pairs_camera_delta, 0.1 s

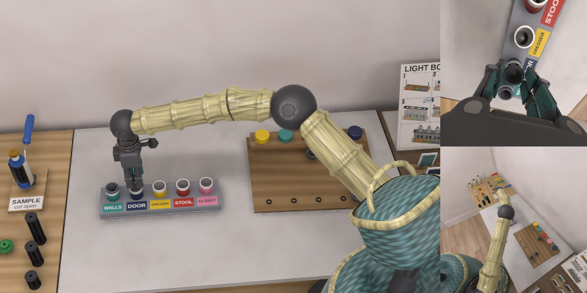R -263 93 1827, 0 66 75, 9 74 -66, 40. Base. Camera 1551, 0 -66 -75

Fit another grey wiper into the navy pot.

position x=+0 y=+1 z=+2 grip=-4 | base forward=+0 left=+0 turn_left=+0.0
